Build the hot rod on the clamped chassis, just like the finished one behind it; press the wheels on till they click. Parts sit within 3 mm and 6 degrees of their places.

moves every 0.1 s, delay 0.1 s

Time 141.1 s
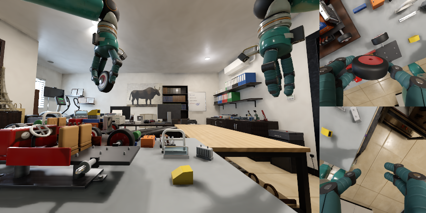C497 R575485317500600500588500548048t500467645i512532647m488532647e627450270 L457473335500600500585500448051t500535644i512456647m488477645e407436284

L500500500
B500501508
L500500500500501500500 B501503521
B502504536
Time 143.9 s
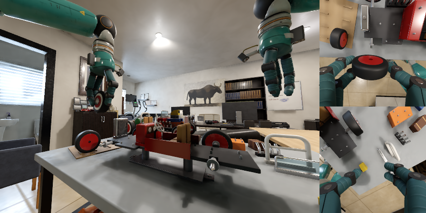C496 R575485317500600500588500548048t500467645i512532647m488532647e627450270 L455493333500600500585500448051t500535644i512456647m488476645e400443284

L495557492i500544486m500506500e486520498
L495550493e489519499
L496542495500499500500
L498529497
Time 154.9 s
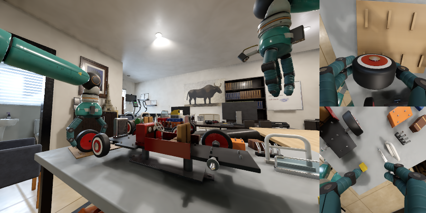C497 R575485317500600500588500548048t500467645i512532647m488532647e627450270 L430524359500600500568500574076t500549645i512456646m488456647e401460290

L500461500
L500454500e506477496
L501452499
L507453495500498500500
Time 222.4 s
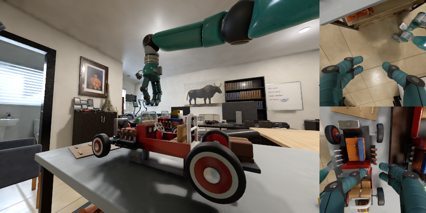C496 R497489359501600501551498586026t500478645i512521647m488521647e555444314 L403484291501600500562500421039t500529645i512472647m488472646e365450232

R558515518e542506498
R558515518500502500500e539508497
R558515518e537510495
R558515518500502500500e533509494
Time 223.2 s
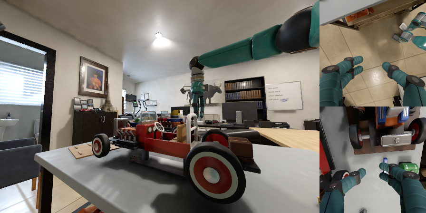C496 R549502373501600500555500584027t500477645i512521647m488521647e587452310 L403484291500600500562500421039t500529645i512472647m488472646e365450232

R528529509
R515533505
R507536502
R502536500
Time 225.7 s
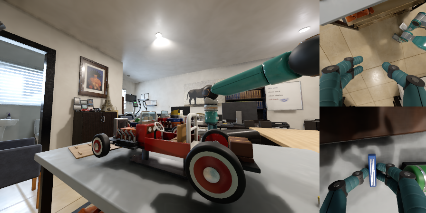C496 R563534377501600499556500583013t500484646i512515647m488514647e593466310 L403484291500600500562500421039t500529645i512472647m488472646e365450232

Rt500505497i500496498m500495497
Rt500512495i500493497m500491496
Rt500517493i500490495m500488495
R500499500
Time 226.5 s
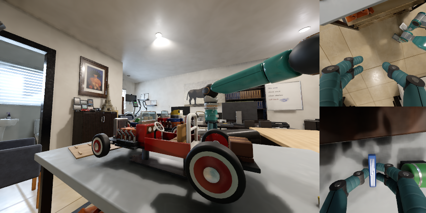C497 R563531377501600499556500583010t500486645i512513646m488512646e593465310 L403484291500600500562500421039t500529645i512472647m488472646e365450232

R498453500
R495453498500498500500
R488460495500488500500e493481499
R479468492500477499500e490482500
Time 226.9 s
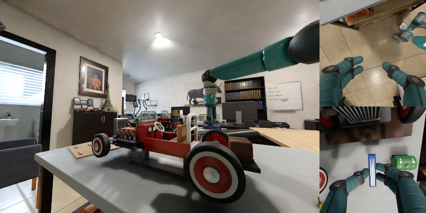C496 R562512377501600500555500583010t500486645i512513646m488512646e592458309 L403484291500600500562500421039t500529645i512472647m488472646e365450232

R470477488500467499500
R464484486500460500500
R461487485500457500500
R460488484500456500500
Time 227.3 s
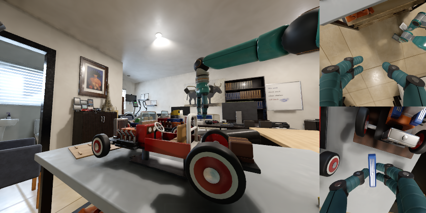C496 R550501372501600500512500599010t500486645i512513646m488512646e588452310 L403484291500600500562500421039t500529645i512472647m488472646e365450232

R459488484500457500500e484495504
R460488484499457500500e481493504
R460488483499457500500e479495505
R459488484500457501500e479495504
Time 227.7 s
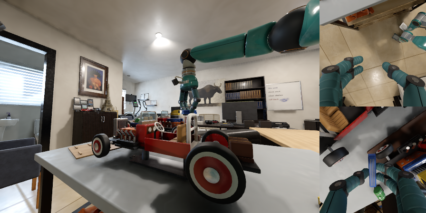C497 R532496366501600500448500585010t500486645i512513646m488512646e581450312 L403484291500600500562500421039t500529645i512472647m488472646e365450232

R460489484500457500500e476495504
R460487484500457500500e473494504
R460489484500457500500
R459488484500457501500
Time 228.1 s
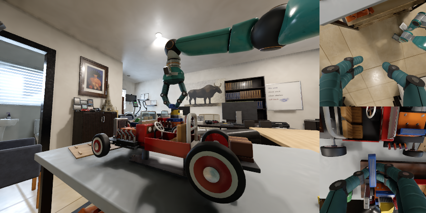C497 R514491359501600500407501536010t500486645i512513646m488512646e570448314 L403484291500600500562500421039t500529645i512472647m488472646e365450232

R459489484500457500500
R459487484500456500500
R460488485500457500500e465493497
R461489485500457500500e465493495
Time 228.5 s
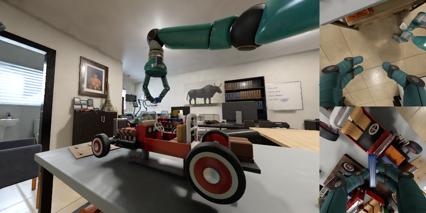C497 R495485352500600500404500471010t500486645i512513646m488512646e556447315 L403484291500600500562500421039t500529645i512472647m488472646e365450232

R465493486500459500500e469497495
R472500489500463500500e474501497
R479510492500475500500
R485520494500488500500
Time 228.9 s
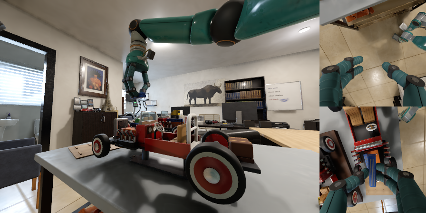C496 R480482347500600500439500421010t500486645i512513646m488512646e543445313 L403484291500600500562500421039t500529645i512472647m488472646e365450232

R492526497500495500500
R497529499
R500532500
R501531500
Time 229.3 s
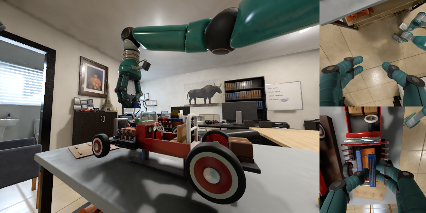C496 R476493345501600500449500414010t500486645i512513646m488512646e541451314 L403484291500600500562500421039t500529645i512472647m488472646e365450232

R501525500e507509503
R500517500e504505502 Le500499499
R500508500
hold
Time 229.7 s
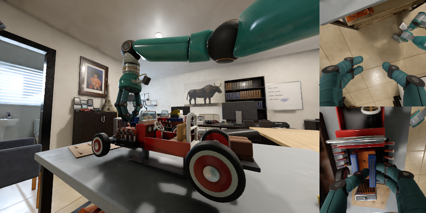C497 R476504345501600500448500414010t500486645i512513646m488512646e543456316 L403484291500600500562500421039t500529645i512472647m488472646e365450232

hold
hold
R499503500499499501500
R499507500498497501500
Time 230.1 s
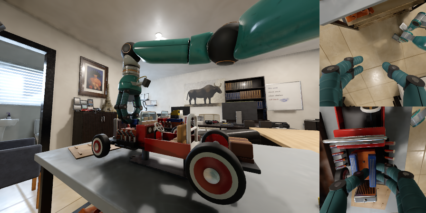C497 R476505345501600500449500414010t500486645i512513646m488512646e543456316 L403484291500600500562500421039t500529645i512472647m488472646e365450232

R499508500
R499508500
R500508500
R501506500
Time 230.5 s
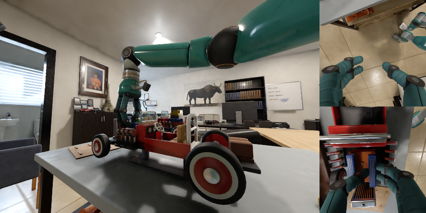C496 R475509345500600498451498413010t500486645i512513646m488512646e543459317 L403484291500600500562500421039t500529645i512472647m488472646e365450232

R500503500
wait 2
Rt500507497i500494498m500494498
Rt500499500i500499500m500499500
Rt500499500i500502500m500502500
Rt500498500i500503500m500503500
Rt500497500i500504500m500504500
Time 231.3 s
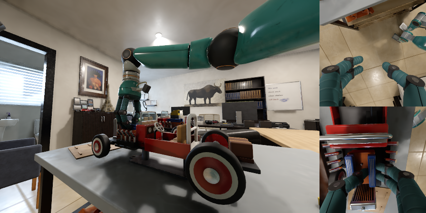C496 R475509345500600498451498413013t500484645i512514646m488513647e544459317 L403484291500600500562500421039t500529645i512472647m488472646e365450232

hold
Rt500496500
hold
R500498501i500501500m500501500
R500491501t500497501
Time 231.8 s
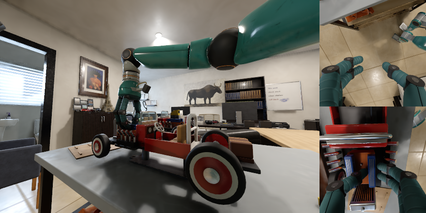C496 R475510345500600498451498413019t500481644i512517647m488517647e544459317 L403484291500600500562500421039t500529645i512472647m488472646e365450232

R500479500t500499501i500501500m500502500
R501466499t500500501i500501500
R504459501500502500500t500501500
R510459505500505500500e500477494
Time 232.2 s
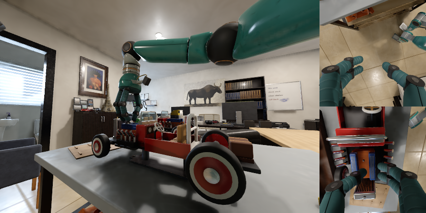C497 R476501345500600498451498413022t500479646i512518647m488518647e543455316 L403484291500600500562500421039t500529645i512472647m488472646e365450232

R520470510499516499500t500492500i500509500m500509500e508481496
R531484516498530498500t500484500i500517500m500517500
R539494521498539498500t500478500i500523500m500523500
R543502523497542498500
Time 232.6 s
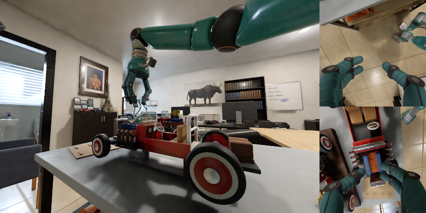C496 R484488349500600497430498428036t500473646i512526647m488526647e546448314 L403484291501600500562500421039t500529645i512472647m488472646e365450232

R545504524497543498500
R546505524497543498500t500496500e527501501
R546504524497542499500e526500500
R545504524496542500500e524502499
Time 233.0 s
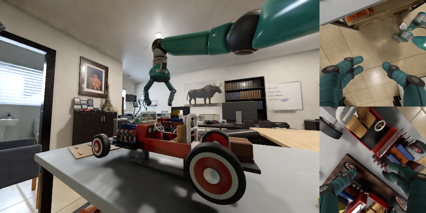C497 R504489359500600492401498486069t500457646i512542647m488542647e558449315 L403484291500600500562500421039t500529645i512472647m488472646e365450232

R545504524496542500500
R546504524497543501500
R547505524497543501500
R546504524497542502500
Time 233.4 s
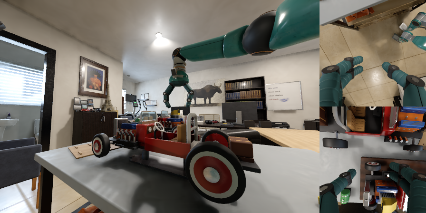C497 R524490369493599489413499549070t500456646i512543647m488543647e569450315 L403484291501600500562500421039t500529645i512472647m488472646e365450232

R546504524498542502500
R546504524498543502500
R546505524498543502500e512501496
R545505524499542503500
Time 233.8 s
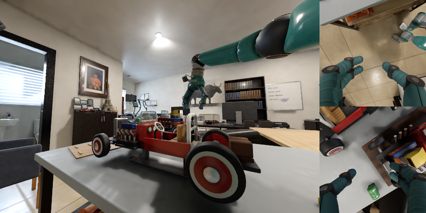C496 R545492379483598493460500592070t500456646i512543647m488543647e576453314 L403484291500600500562500421039t500529645i512472647m488472646e365450232

R545503523500542503500
R545505523500542503500
R540508521501540503500
R533513517501536502500
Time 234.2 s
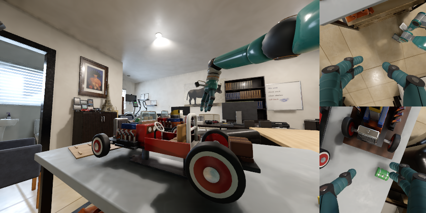C496 R565494389478597505524500597070t500456646i512543647m488543647e579454314 L403484291500600500562500421039t500529645i512472647m488472646e365450232

R524520512501526501500
R515529508
R508534504500502500500
R502536502500500500500
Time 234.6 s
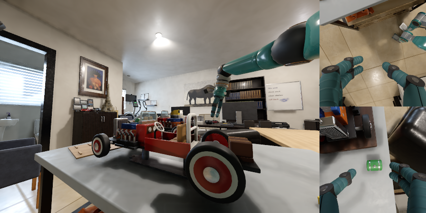C496 R576503395480597514559500581070t500456646i512543647m488543647e585459313 L403484291500600500562500421039t500529645i512472647m488472646e365450232

R500532500e512511497
R500523500
R500513500
hold
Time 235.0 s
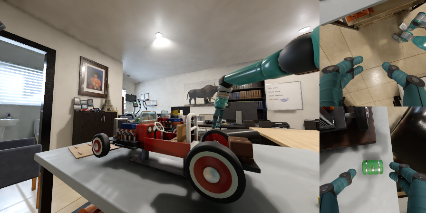C496 R577516395480597514559500581070t500456646i512543647m488543647e589465312 L403484291500600500562500421039t500529645i512472647m488472646e365450232

hold
hold
R500505500
R501511500
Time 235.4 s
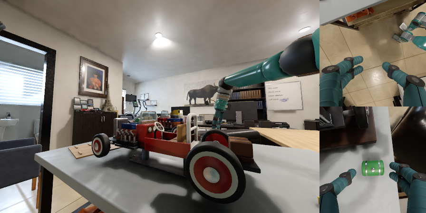C496 R577518395480597514559500581070t500456646i512543647m488543647e589465312 L403484291500600500562500421039t500529645i512472647m488472646e365450232

R501520499500500501500
R500525499
R500522500
R500514501
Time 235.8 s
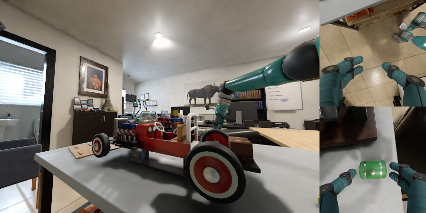C496 R577526395479597514558500581070t500456646i512543647m488543647e591469312 L403484291500600500562500421039t500529645i512472647m488472646e365450232

R500506500
Rt500504500i500496500m500496500
Rt500505500i500495500m500495500
Rt500505500i500495500
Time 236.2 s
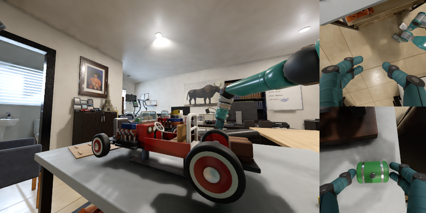C496 R577529395479597515558500581069t500457646i512542647m488542647e591471312 L403484291500600500562500421039t500529645i512472647m488472646e365450232

Rt500505500i500495500m500495500
Rt500505500i500495500m500495500
Rt500505500i500495500m500495500
Rt500501500i500499500m500495500
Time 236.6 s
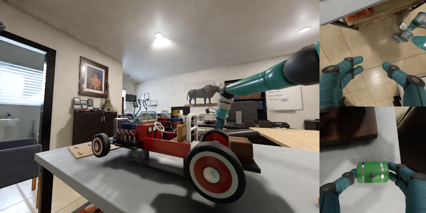C497 R577529395479597515558500581057t500463646i512536647m488537647e591471312 L403484291500600500562500421039t500529645i512472647m488472646e365450232

Rt500506499i500496499m500496499
Rt500512498i500492499m500492499
Rt500517496i500488498m500489498
R500499500
R500494500t500517496i500487498m500487498
R499487499
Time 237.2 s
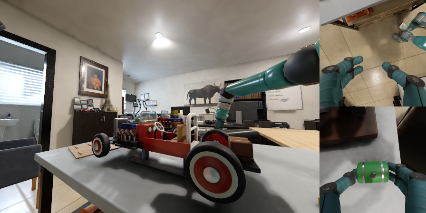C497 R577529395479597514558500581053t500465645i512535647m488535647e591471312 L403484291500600500562500421039t500529645i512472647m488472646e365450232

R495478491
R489471480
R483471468500499500500e533477478 Le500500500
R478475459500498500500
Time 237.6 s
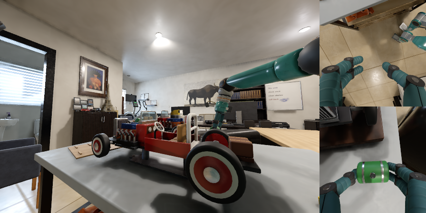C497 R574519389479597515558500581053t500465645i512535647m488535647e597466308 L403484291500600500562500421039t500529645i512472647m488472646e365450232

R475477454
R474477452499499500500
R473476451499498500500
R473475452
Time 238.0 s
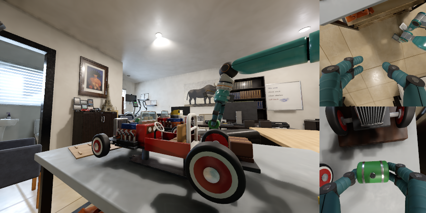C497 R563509369480597515557499582053t500465645i512535647m488535647e610458297 L403484291501600500562500421039t500529645i512472647m488472646e365450232

R473475451499498500500e512487483
R473475451e508486486
R473476451499498500500e506487488
R473476452
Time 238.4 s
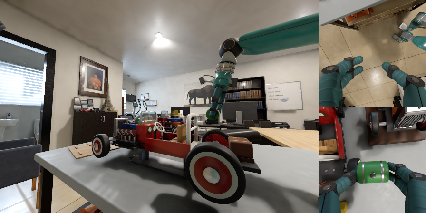C497 R550499348479597514555499584053t500465645i512535647m488535647e616452289 L403484291500600500562500421039t500529645i512472647m488472646e365450232

R473476452499498501500
R473476452499498501500
R476483457499498500500
R479492462
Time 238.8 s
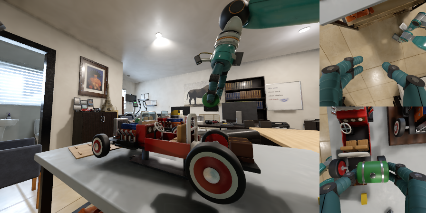C496 R538488327479597514553500585053t500465645i512535647m488535647e616448286 L403484291500600500562500421039t500529645i512472647m488472646e365450232

R485506473
R491520485500499500500
R496528494
R499530498
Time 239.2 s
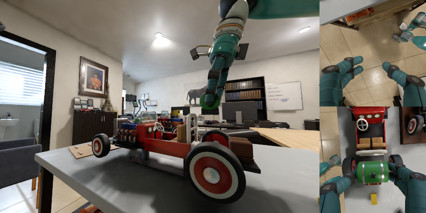C496 R532493317479597514552499586053t500465645i512535647m488535647e615447287 L403484291500600500562500421039t500529645i512472647m488472646e365450232

R500529500e503507500
R500528500e502505500
R500524500
R500517500
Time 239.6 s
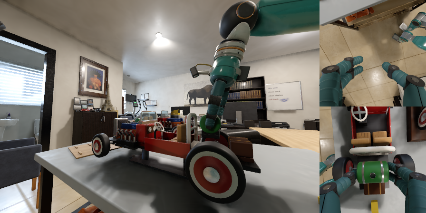C497 R532506317479597513552500586053t500465645i512535647m488535647e616450288 L403484291500600500562500421039t500529645i512472647m488472646e365450232

R500509500
R500503500
hold
hold
